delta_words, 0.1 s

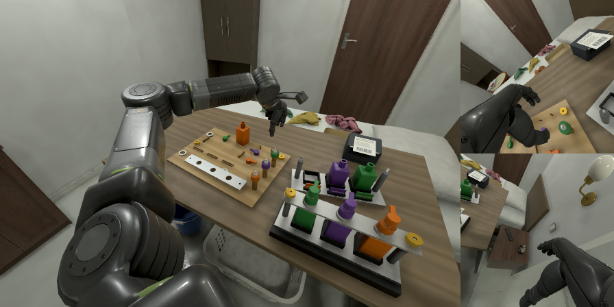R 483 206 -149, 0 100 0, 81 0 59, 96, tips 15 -12 123, 21 106 124, 4 106 125, -13 107 122, -28 104 102. L 159 372 614, 2 100 3, -52 3 -85, 60, tips 15 -9 124, 23 -84 125, 6 -84 125, -10 -40 66, -22 -39 59. Base. Head 54 37. Camera 1398, -2 62 78, 100 3 0

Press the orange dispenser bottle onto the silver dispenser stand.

R down 1t500500500 L left 35 down 5 away 46 tipnear 1 cw 3 open 1t500500500i500500500m500500500r500499499l500500500 B500500500
